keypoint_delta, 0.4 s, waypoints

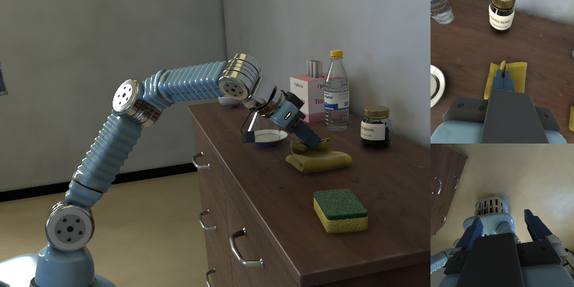R -329 224 411, 0 100 0, -55 0 -83, 94. L 189 298 901, 68 72 18, 24 1 -97, 5. Camera 354, -3 30 95, 100 9 0

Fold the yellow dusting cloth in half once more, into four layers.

R500500500500500500500500500 L500501503497502503500502494
